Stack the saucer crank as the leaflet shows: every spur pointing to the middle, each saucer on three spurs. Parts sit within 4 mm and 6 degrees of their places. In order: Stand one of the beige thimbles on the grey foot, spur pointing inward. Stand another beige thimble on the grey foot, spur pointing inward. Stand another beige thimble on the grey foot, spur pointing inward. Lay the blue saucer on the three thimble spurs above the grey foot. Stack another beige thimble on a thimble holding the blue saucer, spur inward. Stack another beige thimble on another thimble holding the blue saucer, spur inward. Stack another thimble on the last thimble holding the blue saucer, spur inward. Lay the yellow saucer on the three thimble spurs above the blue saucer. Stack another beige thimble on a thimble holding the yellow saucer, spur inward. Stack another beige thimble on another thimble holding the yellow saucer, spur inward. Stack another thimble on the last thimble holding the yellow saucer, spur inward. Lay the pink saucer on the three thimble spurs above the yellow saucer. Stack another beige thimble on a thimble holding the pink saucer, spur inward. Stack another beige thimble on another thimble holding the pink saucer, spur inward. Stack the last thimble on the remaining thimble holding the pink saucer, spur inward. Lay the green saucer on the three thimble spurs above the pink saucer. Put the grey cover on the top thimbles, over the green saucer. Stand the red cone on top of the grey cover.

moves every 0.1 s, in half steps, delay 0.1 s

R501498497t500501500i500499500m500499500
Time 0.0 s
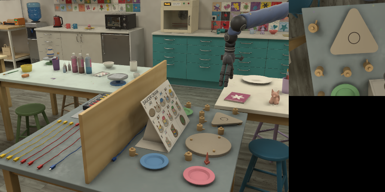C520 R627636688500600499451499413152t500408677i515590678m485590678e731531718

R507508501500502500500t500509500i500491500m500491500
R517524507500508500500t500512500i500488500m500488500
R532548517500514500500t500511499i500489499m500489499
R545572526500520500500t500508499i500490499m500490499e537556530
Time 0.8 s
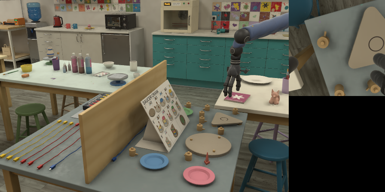C520 R643663698500600499431499428113t500429677i515563678m485563678e743550727

R541576521502518499500t500508500i500488500m500488500
R524556510502510499500t500509500i500488500m500488500
R510530502503504501500t500509500i500488500m500488500
Rt500509500i500488500m500488500
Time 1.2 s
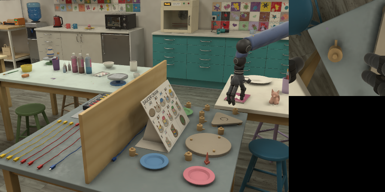C520 R649676701500600500425500434088t500439677i515549678m485549678e747559730

R501498497t500510500i500490500m500490500
R499496498500500500500t500510500i500495500m500495500
Rt500511500i500497500m500497500
Rt500512500i500498500m500498500
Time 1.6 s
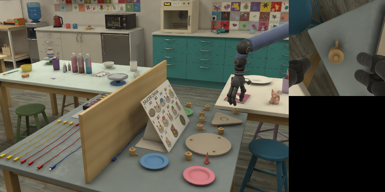C520 R649676701500600500424500434066t500451677i515540678m485540678e747559731

R501496497t500503499i500495499m500495499
Rt500501500i500499500m500499500
Rt500504500i500498500m500498500
Rt500513498i500493499m500493499
Rt500503500i500501500m500501500
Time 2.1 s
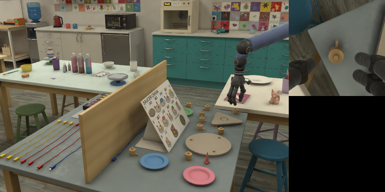C520 R649676701500600500425500434056t500459677i515537678m485537678e748559731

hold
hold
hold
hold
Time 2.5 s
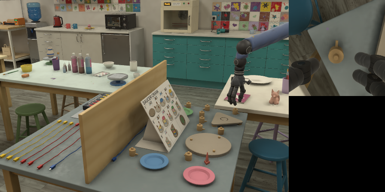C520 R649676701500600500425500434055t500460676i515538678m485538678e748559731

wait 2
R501496497
R502494495
hold
R501496497
hold
Rt500501500i500499500m500499500
R499508498t500505500i500495500m500495500
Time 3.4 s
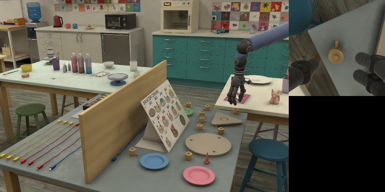C520 R649676701500600500425500434055t500460676i515538678m485538678e748559730

R500526500
R498540501t500505500i500496500m500496500e497542515
R498546501t500505500i500496500m500496500e498550517
R500544500t500505500i500496500m500496500e495538512
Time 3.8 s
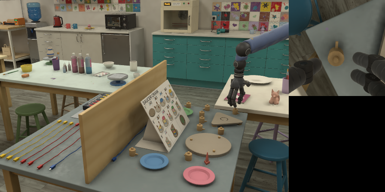C520 R649681702500600500425500434046t500465677i515534678m485534678e746562732

R501536497t500505500i500496500m500496500e495524507
R502524495t500505500i500496500m500496500e501520506
R503514496t500505500i500496500m500496500e506524506
R501510497t500499500i500496500m500496500e508526507
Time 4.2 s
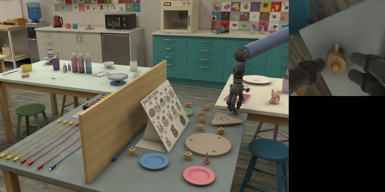C520 R649690702500600500424500434034t500472677i515528678m485528678e744569734

R499506498i500496500m500496500e508524507
Ri500496500m500496500e507520505
Ri500496500m500496500
Ri500496500m500496500
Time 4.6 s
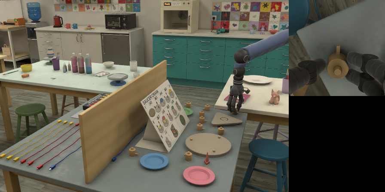C520 R648692702500600500424500434031t500471677i515524678m485524678e745572735

Ri500496500m500496500
Ri500496500m500496500
Ri500496500m500501500
Ri500496500
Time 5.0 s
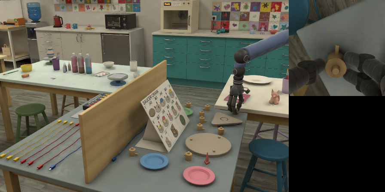C520 R648692702500600500424500434028t500470677i515520678m485521678e745572735

Ri500501500m500499500
Rt500505499i500498499m500496499
Rt500506499i500497499m500495499
Ri500496499
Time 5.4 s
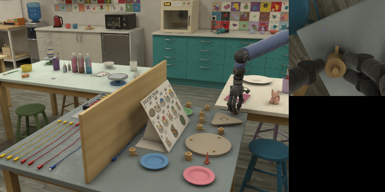C520 R648692702500600500424500434026t500471677i515518678m485521678e745572735

Rt500506498i500495498m500494498
Rt500507498i500495498
Rm500494498
Rt500508497i500494498m500493498
Rm500492498
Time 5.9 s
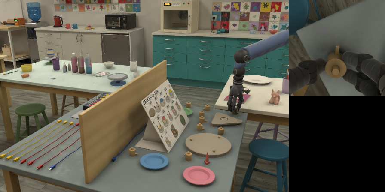C520 R648692702500600500424500434025t500472676i515517677m485520678e745572735

R500484496t500509498
R499464494
R487452484
R471450468500496500500t500509497i500493498
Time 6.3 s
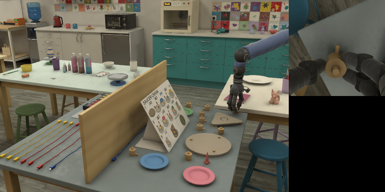C520 R648687701500600500424500434024t500472677i515517677m485520678e745570734

R449456443500492500500t500510497m500491497e434454490
R428464420500488500500t500511497i500492498m500490497e399446486
R416474406500486500500e379450481
R414484403499486498500i500492497e374460476
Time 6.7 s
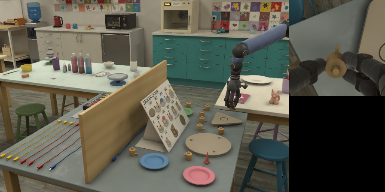C520 R635679688500600501429500430024t500472676i515517678m485520678e724558731

R414486403500486500500t500511496e373466470
R411486402498486501500e377470466
R411486402498486501500e382472461
R411486402498486501500e383480456
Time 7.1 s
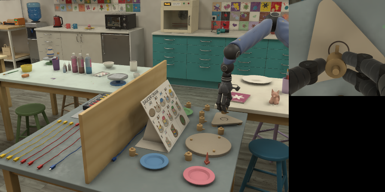C520 R616676668501600501437501423023t500472676i515517678m485520678e695550722

R411486402499486503500e387486449
R414488403498486501500e392488447
R411488402498486501500e394490441
R411486402499486503500e397488435
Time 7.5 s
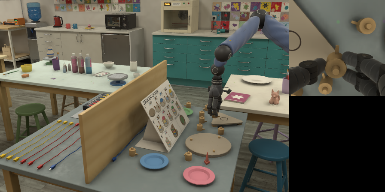C520 R597674647501600500445501416023t500472676i515517678m485520678e669545709

R413486401499486503500e401494433
R411486402498486501500e403500429
R412488404500486500500e407500423
R411490402501486502500e411500418
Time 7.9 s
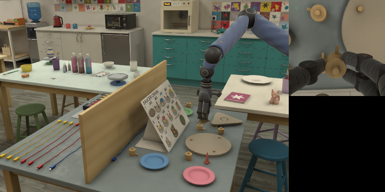C520 R578672626501600500454501411023t500472676i515517678m485520678e648543692

R419496407499486503500e420506423
R429504418498488501500e432512432
R447514442499492503500
R468522465
